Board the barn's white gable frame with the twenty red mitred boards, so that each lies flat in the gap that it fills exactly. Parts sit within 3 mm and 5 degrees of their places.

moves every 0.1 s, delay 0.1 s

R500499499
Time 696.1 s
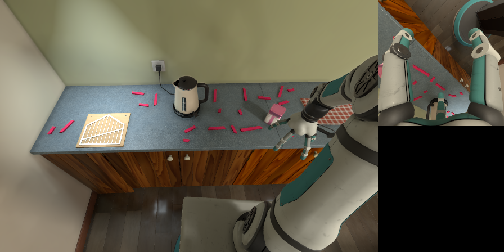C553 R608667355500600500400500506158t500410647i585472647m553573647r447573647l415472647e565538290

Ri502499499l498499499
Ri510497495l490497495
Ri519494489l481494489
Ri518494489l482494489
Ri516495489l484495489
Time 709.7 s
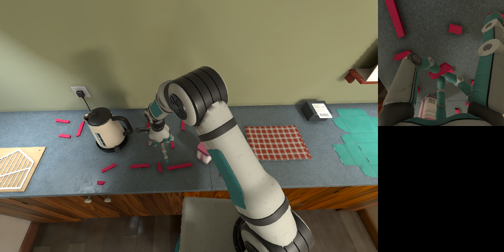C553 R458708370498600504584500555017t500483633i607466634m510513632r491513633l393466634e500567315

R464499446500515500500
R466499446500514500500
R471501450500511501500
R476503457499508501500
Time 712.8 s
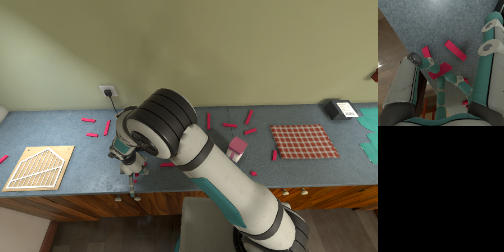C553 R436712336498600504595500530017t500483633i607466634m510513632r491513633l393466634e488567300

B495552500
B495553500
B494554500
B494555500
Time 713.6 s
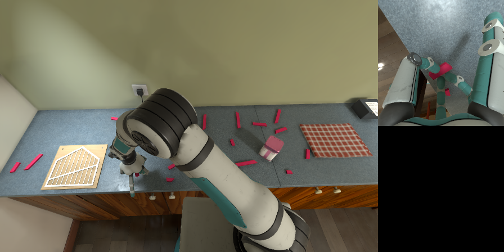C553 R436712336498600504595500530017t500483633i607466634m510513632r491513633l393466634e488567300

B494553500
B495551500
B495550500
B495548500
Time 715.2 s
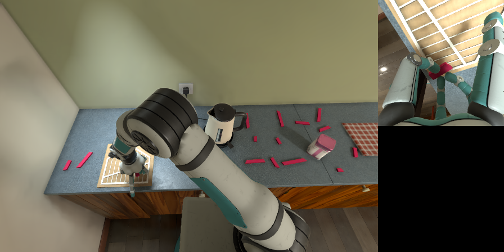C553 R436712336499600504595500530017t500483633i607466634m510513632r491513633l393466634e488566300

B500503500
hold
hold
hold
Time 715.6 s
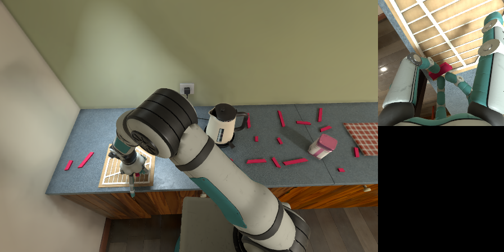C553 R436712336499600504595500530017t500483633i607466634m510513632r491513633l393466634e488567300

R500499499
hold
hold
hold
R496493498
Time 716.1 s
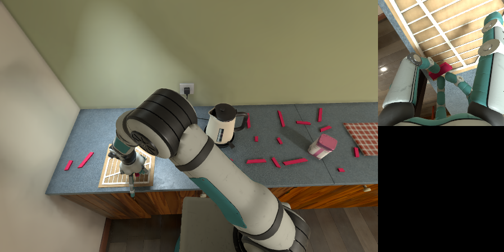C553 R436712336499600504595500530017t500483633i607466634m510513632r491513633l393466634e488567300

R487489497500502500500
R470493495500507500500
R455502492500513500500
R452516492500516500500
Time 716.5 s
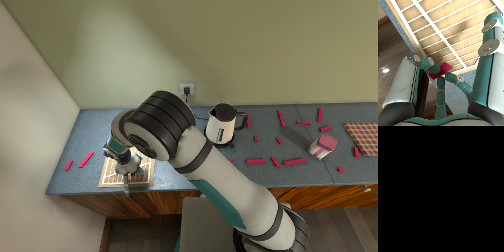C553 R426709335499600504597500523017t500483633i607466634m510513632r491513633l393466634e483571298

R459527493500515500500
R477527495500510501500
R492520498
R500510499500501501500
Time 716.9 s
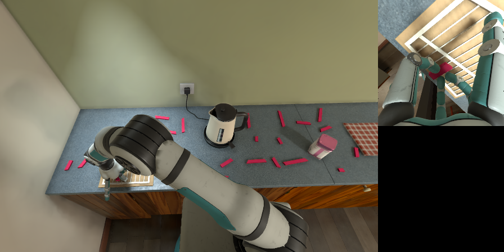C553 R413720333500600504600500505017t500483633i607466634m510513632r491513633l393466634e476584298

hold
hold
hold
R502501500
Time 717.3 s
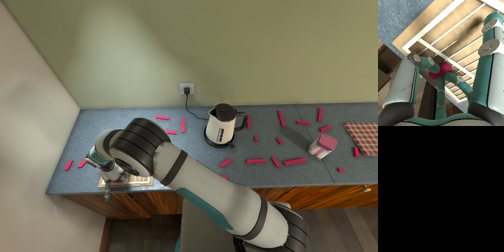C553 R412721333500600504600500504017t500483633i607466634m510513632r491513633l393466634e475584298

R503503501500499500500
R503504500
R502504500
R501503499t500501500
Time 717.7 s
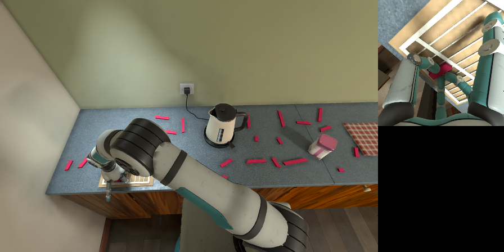C553 R412724333500600504600500505017t500483633i607466634m510513632r491513633l393466634e475586299

R501502499t500499500m500501500r500501500
Rm501501500
Rt500498500r499501500
Rt500497500i502499499m502502500r497503500l498499499
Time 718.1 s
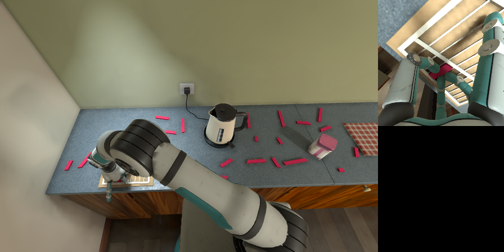C553 R412724333500600504600500505019t500482633i607466634m510514632r491514633l393466634e474586299

Rt500497500i504499497m502503500r497504500l496499497
Ri504498496l496498496
Ri503499497l497499497
R502496500i503499497l497499497
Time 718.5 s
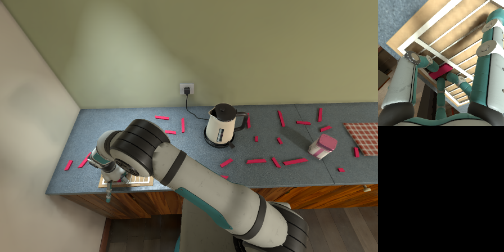C553 R412724333500600504600500505026t500479633i609464632m512517632r488517633l391464632e474586299

R504490500
R514483499501498500500
R528478499501494500500i504499496l496499496
R544479500500490500500
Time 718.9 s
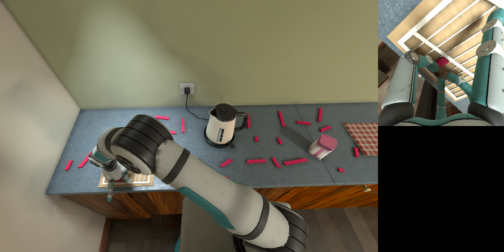C553 R419718333500600505600500509026t500479633i610464632m512517632r488517633l390464632e479578298

R556484500499486500500
R563491500499483500500
R565495500500481499500
R565498500500479499500
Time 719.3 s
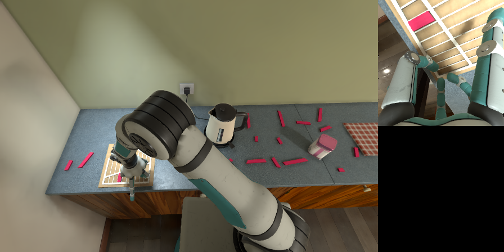C553 R444714333498600504594500533026t500479633i611464631m512517632r488517633l389464631e490564300

R565499500499478499500
R565499500499478499500
R565499500499477499500
R565500500499476499500
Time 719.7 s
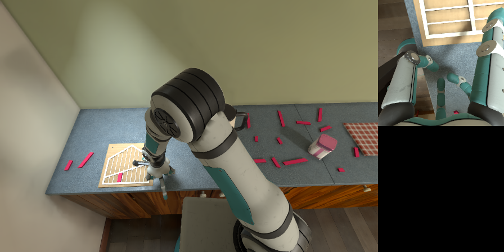C553 R472714334498600502578500562026t500479633i611464631m512517632r488517633l389464631e502557305

R565500499499476499500
R565499499500477498500
R565499500500477498500
R565499500500477499500
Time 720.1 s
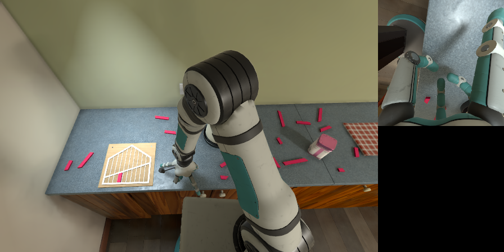C553 R500714334499600501552500585026t500479633i611464631m512517632r488517633l389464631e515553311

R565499500500478499500
R565501500500480499500
R565504500500481499500
R560508500500483499500
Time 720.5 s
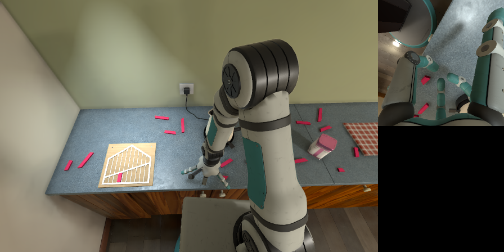C553 R527715334499600500524500597026t500479633i611464631m512517632r488517633l389464631e532552316

R552514500500487499500
R537517499500491499500
R520516500500495500500
R508511501
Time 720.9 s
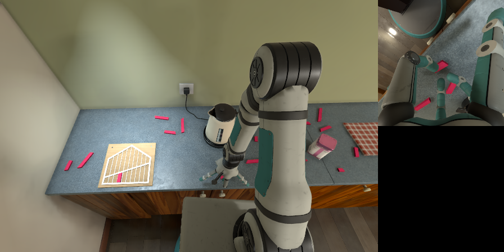C553 R543721333500600500510500599026t500479633i611464631m512517632r488517633l389464631e543557324

hold
hold
hold
hold
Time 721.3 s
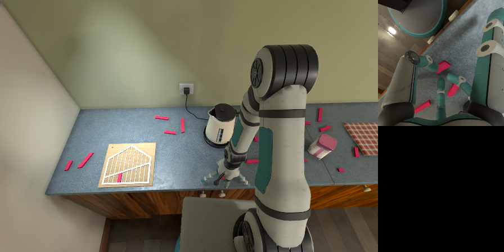C553 R544723334500600500510500599026t500479633i611464631m512517632r488517633l389464631e544558325

R500504500
R500508501
R501508501
R501506500
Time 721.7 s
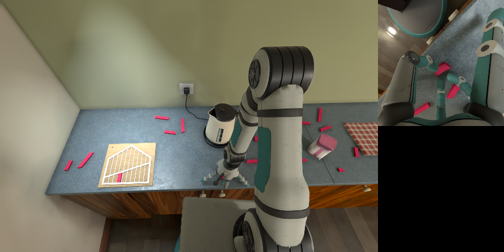C553 R544725335500600500510500599026t500479633i611464631m512517632r488517633l389464631e544561328

R501504498
Rt500502500i502499498m499499501r501498500l498499498
R500500499t500505500m497496501r503496500
Rt500505500m497496500r503496500
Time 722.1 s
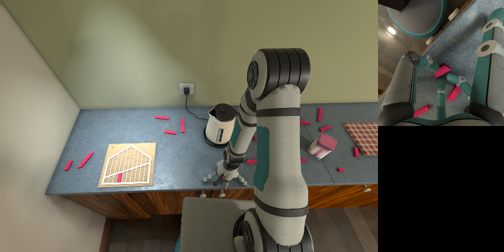C553 R543727334500600500510500599023t500481633i611464631m511516633r488516633l389464631e544562329

Rt500505500m497495500r503496500
Rt500505500m497495500r503495500
Rt500501499m499498499r501498499
Rt500501498i500500499l500500499
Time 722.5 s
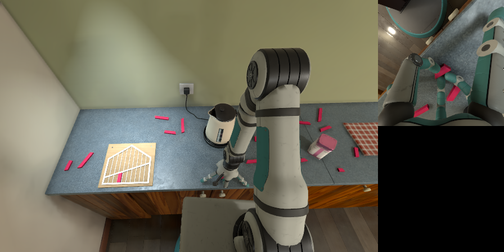C553 R543726334500600500510500599017t500484634i611464631m509513635r491514634l389464631e544562329

R501499499i499500500l501500501
R499493500m500499498r500499498
R496487500501499500500
R484480502501494500500i502499498r499499499
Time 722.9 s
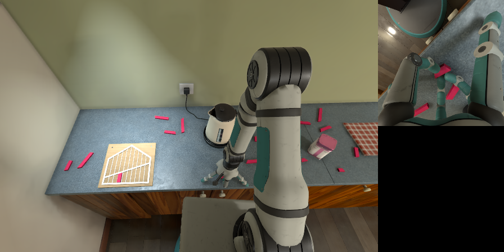C553 R542724335500600500510500600017t500483633i606465635m509513633r491513633l390464632e543560326

R469476506500488500500
R454479510500481500500
R443485512500475500500
R439491514500470500500
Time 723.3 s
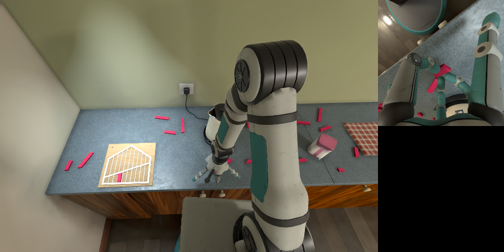C553 R524715339500600501483500599017t500483633i606465635m509513633r490513632l390464632e530553318

R438495514500467500500
R438498513499466501500
R438499513499465501500
R438499513500464501500
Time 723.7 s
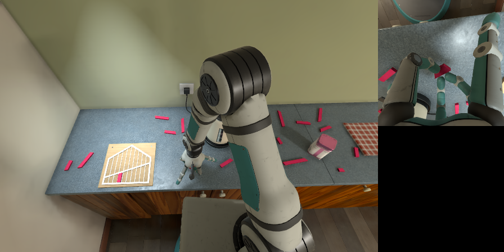C553 R497714345501600500437501578017t500483633i606465635m509513633r490513632l390464632e515556314

R438499514500464501500
R439499513500466501500
R439499513500467501500
R439500513500469501500
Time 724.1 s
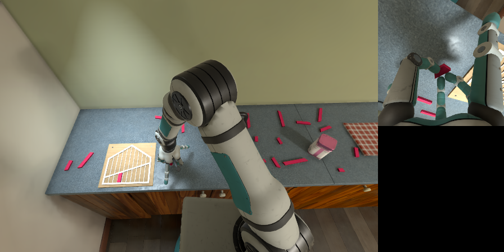C553 R470714351501600500407501535017t500483633i606465635m509513633r490513632l390464632e503563313

R440503513500472501500
R447508512501477501500
R457512509501482501500
R474513505500490501500
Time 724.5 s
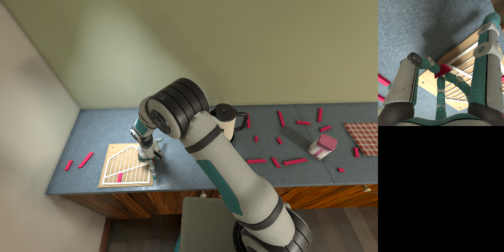C553 R447718357500600500400500500017t500483633i606465635m509513633r490513632l390464632e492574313

R489512502
R498507500501499501500
hold
R501498499500500500500
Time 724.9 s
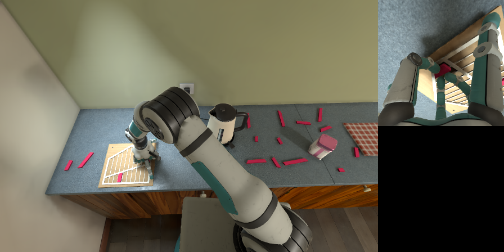C553 R443722357500600500400500496017t500483633i606465635m509513633r490513632l390464632e490578314

hold
hold
R501501500
R501503500
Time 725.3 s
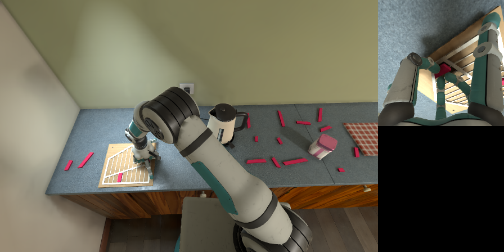C553 R443722358500600500400500497017t500483633i606465635m509513633r490513632l390464632e490579315

R501504499
R501504499i503499498m501499500r499500500
R501503499t500501500i501500499m500499500r499500500
R501502499t500499500i500500499m500501500r500501500
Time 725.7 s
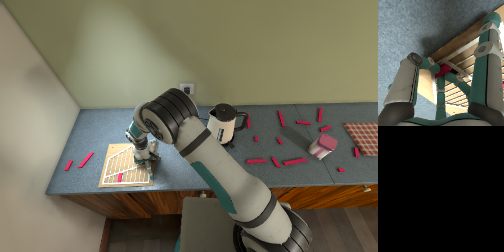C553 R443724358500600500400500497017t500483633i607465635m509513633r490514633l390464632e489580315

Ri499500501m500501500
Rt500498500m501501500r500501500
Rt500496500i503499498m503504500r497503500l499500499
Ri504499497l498499498
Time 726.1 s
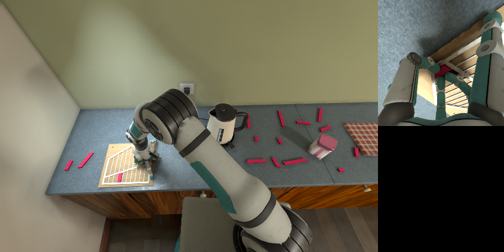C553 R443724358500600500400500497020t500481633i607465634m510515633r490515632l390464632e489580315

Ri505499496
Ri504499496l497499497
R502496500m501500500
R503489503i502499498
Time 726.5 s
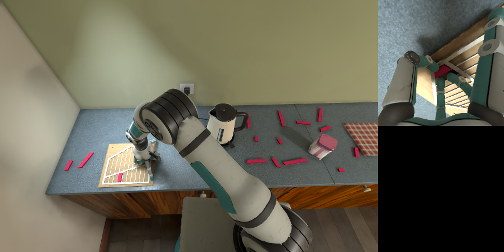C553 R443724358500600500400500497026t500479633i611464631m512518633r487517633l389464631e489580315

R508484511500507500500l497499497
R515483523500520500500
R520485532500531500500
R522490533500537500500
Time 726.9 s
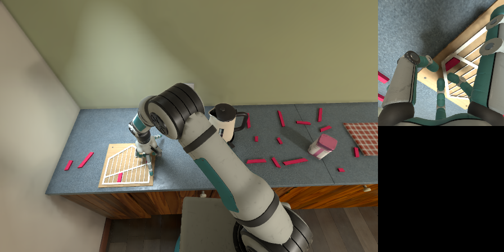C553 R449717367500600500403500523026t500479633i613463629m513517633r487517633l389464630e494577318

R521495532501539500500
R520497530501540500500
R519497529500540500500
R519499528500540500500
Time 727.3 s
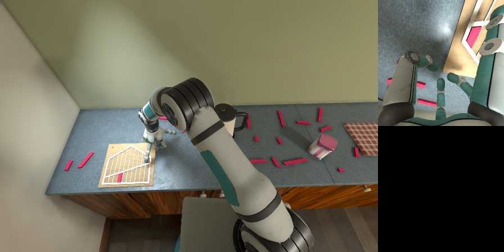C553 R457716381500600500433500574026t500479633i613463629m513517633r487517633l388464630e500579324

R519500529501540500500
R519500531501539500500
R521502532500538500500
R522506533500537501500
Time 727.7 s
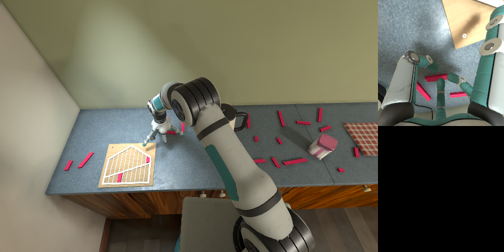C553 R465717394500600500485500599026t500479633i613463629m513517633r487517633l388464630e505585330

R519510528501530500500
R512512518501517500500
R506510508501506500500
R503504502
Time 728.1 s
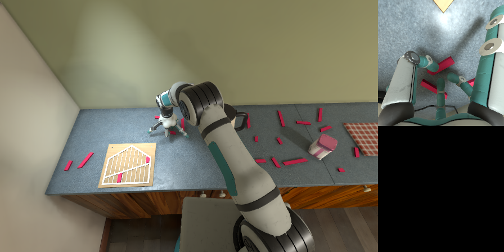C553 R471722403500600500515500599026t500479633i613463629m513517633r487517633l388464630e507592335

R501500500500500500500
R501499499
hold
R501500499
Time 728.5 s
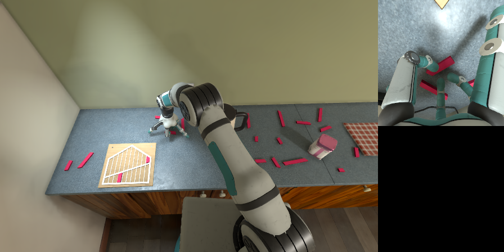C553 R471722404500600500515500599026t500479633i613463629m513517633r487517633l388464630e507593335

R500504499
R500507498
R500507499
R501505499
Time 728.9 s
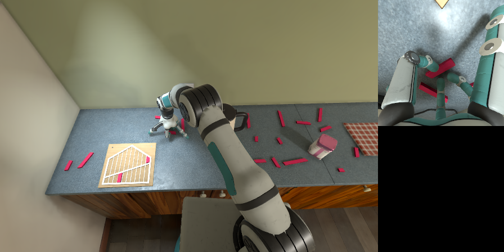C553 R470725404500600500515500599026t500479633i613463629m513517633r487517633l388464630e507595336

R501503499
Rt500503500m498497500r502498500l499500499
R502499498t500505500m497496500r503496500
R502499498t500505500m497496500r503496500
